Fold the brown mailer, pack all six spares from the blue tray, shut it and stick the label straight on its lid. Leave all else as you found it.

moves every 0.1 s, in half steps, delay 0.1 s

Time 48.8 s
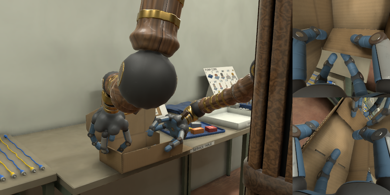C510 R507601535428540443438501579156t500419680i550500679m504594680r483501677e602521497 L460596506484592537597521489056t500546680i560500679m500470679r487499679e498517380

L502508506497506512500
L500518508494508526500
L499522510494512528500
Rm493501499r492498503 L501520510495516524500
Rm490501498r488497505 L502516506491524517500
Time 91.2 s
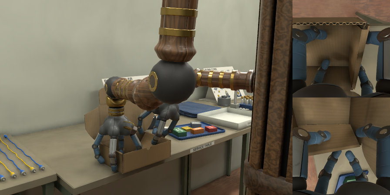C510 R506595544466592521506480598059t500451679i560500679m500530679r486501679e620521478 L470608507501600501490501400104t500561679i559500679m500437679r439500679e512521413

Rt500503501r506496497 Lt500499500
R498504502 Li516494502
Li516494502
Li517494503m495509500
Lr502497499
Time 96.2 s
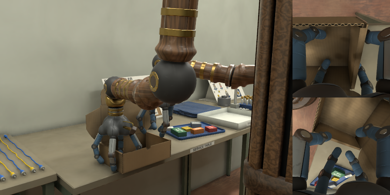C510 R509587540495599511461488591056t500454680i560500679m500530679r488500679e606522486 L469608507501600501490501400102t500561678i561500679m500440679r439500679e513521414

R502504494497470488500
R502510494497472490500
R502514494497474490500
R502518496498482492500 Li520496503m499496502
R502524500
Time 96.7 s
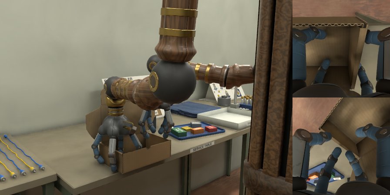C510 R510589538504600508437496578055t500455680i560500679m500530679r488500679e602522488 L469608507501600501490501400102t500561678i561499679m500440679r439500679e513521414

R504526502
R504524504
hold
hold
Li521497503
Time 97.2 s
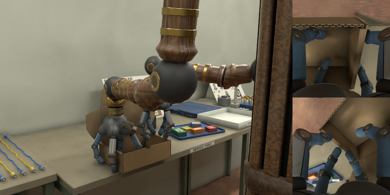C510 R510590538506600506436499577053t500457678i560500679m500529679r488500679e599521490 L469608506501600501491501400103t500561678i561499679m500439679r439500679e514521414

R504512504504500504500t500499501 Lm499496502
R504496502504500506500t500501500 Li521498503
R514482503497500512500t500499500i501500500m500501500r499500500
R534470504489500523500t500497500i504500500m500506500r494500500 Li520498502
R551470513482500529500t500495500m500513500r487500500 Lm498495502
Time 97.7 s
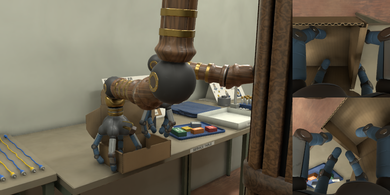C510 R511588538500600503436498577054t500456679i560500679m500530679r487500679e602522488 L469608507501600501491501400102t500561678i562500679m500440679r439500679e513522414

R562480530476500527500t500497500i502500500m500514500r482500500
R559490544474500525500t500501500i499500500r480500500 Lm498494502
R549494547474502525500t500503500i497500500r480500500
R532494540476508527500i496500500r484500501
R506494528482516527500i496500500
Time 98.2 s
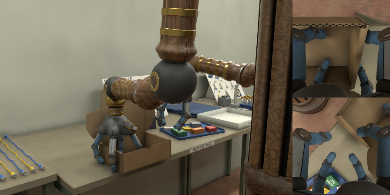C510 R525583547475595482437499578070t500455679i562500679m500544679r462500678e613522484 L469608507501600500491501400102t500561678i562500679m500440678r439500679e513521414

R489494521486520525500i495500500 Lm498494502
R483492519486520525500i495500500 Lm498493502
R479492519486520527500i495500500
R479494519488522527500i495500500
R481494519488522525500i495500500
